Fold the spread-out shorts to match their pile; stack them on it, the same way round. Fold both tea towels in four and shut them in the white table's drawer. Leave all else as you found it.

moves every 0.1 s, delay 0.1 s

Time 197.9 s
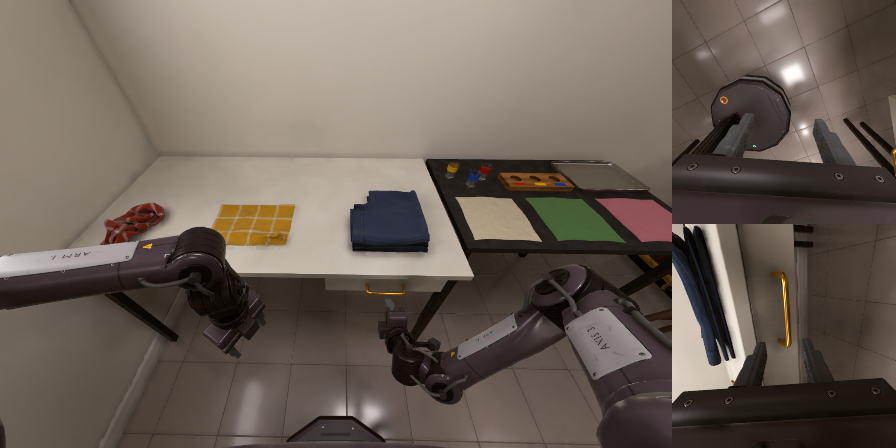C546 R540680335499553585501585447041e593585292 L451646299500600500549500587070e384557277 E500546

R504506508501501500494e506507492
R507511512e509511487
R509514516e509512486
R508515518e506512487
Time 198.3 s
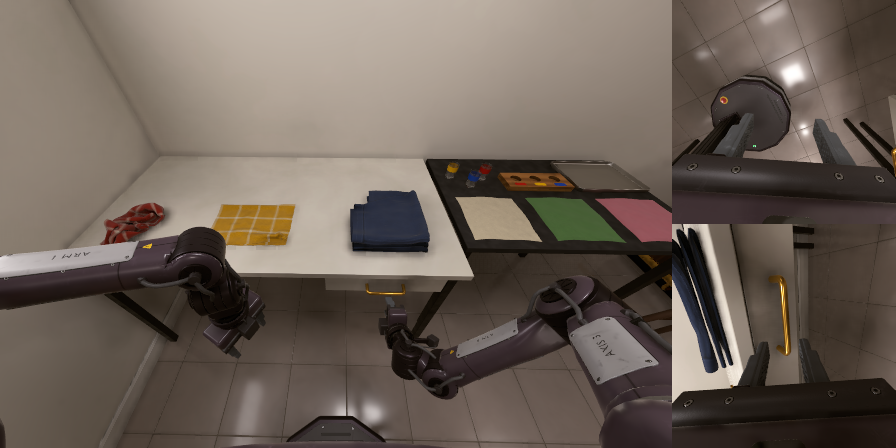C546 R542684339500553585501585447035e595588289 L451646299500600500549500587070e384557277 E500546

R506514519e503512488
R503514519e499513490
R501514520500500501497e497514491
R500513520e494514493
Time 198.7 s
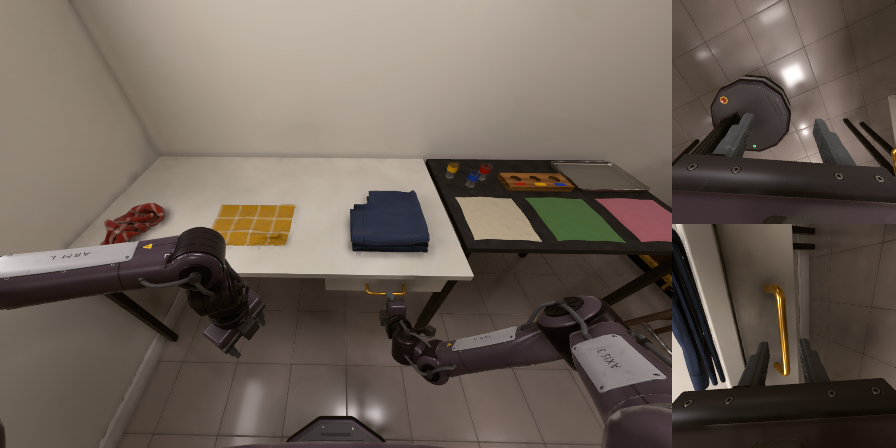C546 R544691348500553585500585447035e596594284 L450646299500600500549500587070e384557277 E500546

R501512520e491510497
R501509516
R500506511
R500502505
